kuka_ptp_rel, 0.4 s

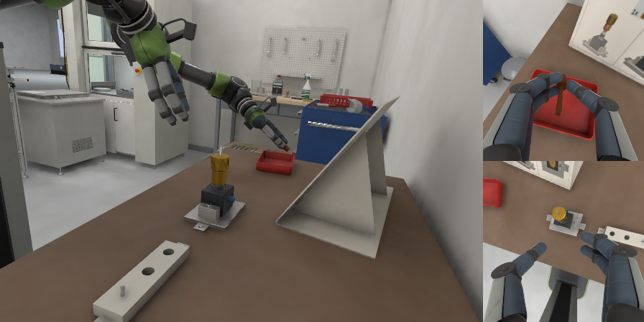R joints -21 -1 108 46 -81 89, 488 33 218, 36 23 -90, 30 -95 -12, 52, tips 0 -35 145, 12 34 147, -12 34 147. L joints 37 14 58 65 -64 22, 621 464 82, 74 20 -65, 26 -97 0, 6, tips 0 12 145, 12 -10 146, -12 -11 147. Torso joints 829. Base. Camera 747 -446 296, -26 92 -30, 95 29 8

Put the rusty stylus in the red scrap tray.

R: PTP_REL {A1 0.00, A2 0.04, A3 -0.06, A4 0.00, A5 0.00, A6 0.00}
R: GRIP(52.4)
L: PTP_REL {A1 -0.03, A2 3.43, A3 -11.17, A4 4.16, A5 3.10, A6 -8.40}
L: GRIP(0.0)
